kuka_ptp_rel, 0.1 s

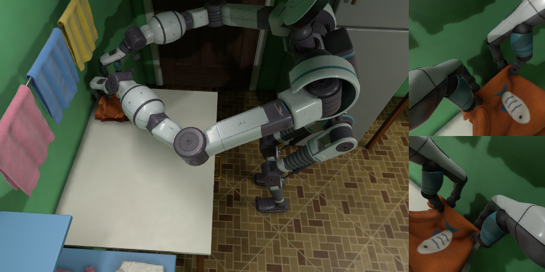R joints 97 38 -70 78 -127 43 -150, 971 -163 893, 21 15 -97, 94 26 24, 2, tips 21 37 153, 28 60 154, 5 60 154. L joints 100 22 -76 73 45 -47 42, 974 -41 890, 19 -16 -97, -93 30 -23, 1, tips 22 -38 153, 29 -60 154, 7 -59 154. Torso joints 415. Base. Camera 459 951 1963, 1 -59 -81, -100 -4 1

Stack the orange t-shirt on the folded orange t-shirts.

R: PTP_REL {A1 -0.11, A2 -0.02, A3 -0.03, A4 -0.18, A5 0.03, A6 -0.21, A7 -0.12}
R: GRIP(0.0)
L: PTP_REL {A1 -0.14, A2 -0.20, A3 -0.01, A4 -0.48, A5 -0.01, A6 0.31, A7 -0.20}
L: GRIP(0.0)
